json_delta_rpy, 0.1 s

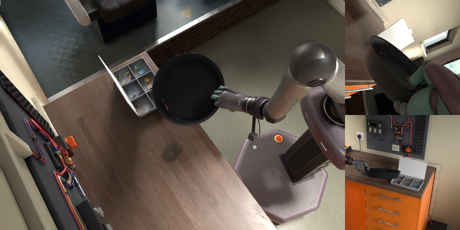R 395 -215 120, 9 -56 -83, 83 -42 37, 0, tips 15 35 123, 22 49 125, 4 49 123, -11 50 120, -27 53 109. Camera 729 259 1247, -13 -39 -91, -94 33 -1

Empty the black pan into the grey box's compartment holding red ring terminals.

{"arm": {"position": {"x": 7.3, "y": -7.9, "z": 0.6}, "rotation": {"roll": -0.4, "pitch": 0.7, "yaw": -0.3}}}
